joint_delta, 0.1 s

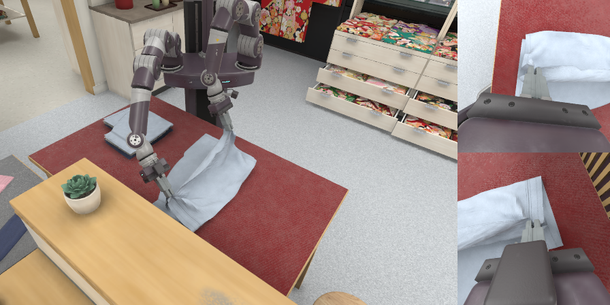R joints 13 66 26 46 76 37 -116, 680 -202 61, 55 47 -69, 65 -76 0, 4. L joints -39 19 39 100 -60 35 -41, 401 52 142, 35 35 -87, 70 -71 -1, 3. Torso joints 747. Base. Camera 1442 -133 907, -75 14 -65, 14 99 5

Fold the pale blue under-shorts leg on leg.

R509510499496488510495502 L472518521484492496542502 B500500500
